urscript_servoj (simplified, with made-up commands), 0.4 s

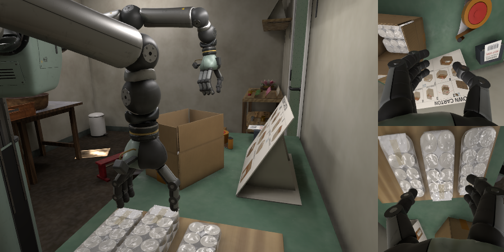R joints 109 74 -128 110 -70 -1 -27, 425 -437 128, -1 1 -100, -88 48 1, 101, tips 0 -60 145, 23 58 147, 0 58 147, -23 58 147. L joints 107 -1 -130 36 -70 44 -14, 731 101 294, 8 -10 -99, 83 56 1, 48, tips 0 34 145, 23 -32 147, 0 -32 147, -23 -32 146. Torso joints 782. Base. Camera 429 -936 427, 17 95 -26, 98 -19 -3
right: servoj([1.9070, 1.2871, -2.2345, 1.9200, -1.2227, -0.0207, -0.4751])
right: rq_move(52)
right: set_thumb([0.000, -0.060, 0.145])
right: set_index([0.023, 0.058, 0.147])
right: set_middle([0.000, 0.058, 0.147])
right: set_ring([-0.023, 0.058, 0.147])
left: servoj([1.8670, -0.0238, -2.2767, 0.6236, -1.2152, 0.7764, -0.2486])
left: rq_move(158)
left: set_thumb([0.000, 0.034, 0.145])
left: set_index([0.023, -0.032, 0.147])
left: set_middle([0.000, -0.032, 0.147])
left: set_ring([-0.023, -0.032, 0.146])
set_torso([0.782])
set_base([0.000, 0.000, 0.0000])

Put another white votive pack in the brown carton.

right: servoj([1.8931, 1.3149, -2.2317, 1.9113, -1.2143, -0.0434, -0.5206])
right: rq_move(49)
right: set_index([0.023, 0.059, 0.147])
right: set_middle([0.000, 0.059, 0.147])
left: servoj([1.8676, -0.0250, -2.2790, 0.6218, -1.2156, 0.7790, -0.2491])
set_base([0.000, 0.000, -0.0001])
